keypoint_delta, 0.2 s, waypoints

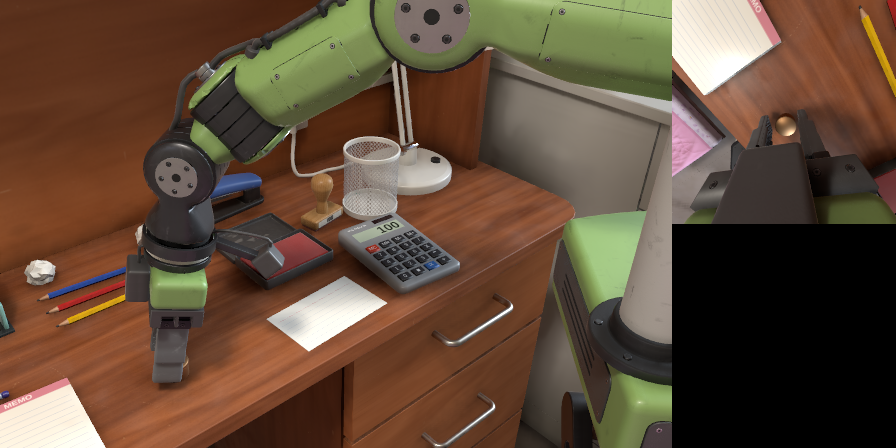R -175 496 540, -20 98 -6, -26 0 97, 38. Camera 1285, 0 53 85, 100 0 0

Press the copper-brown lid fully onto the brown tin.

R500500500501501495498501506
